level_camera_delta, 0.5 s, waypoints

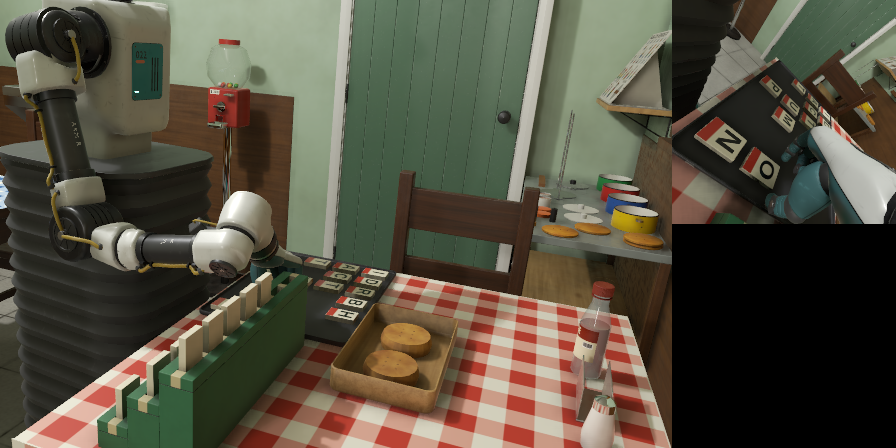R -83 466 995, 12 99 -2, 32 -2 95, 31, tips 15 15 125, 15 78 126, 7 44 74, -10 40 66, -21 39 60. Base. Camera 498, 2 29 96, 100 -7 0

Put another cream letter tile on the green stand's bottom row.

R500513503500500500492t500505500i500494500m500500500l500500500 B500500500
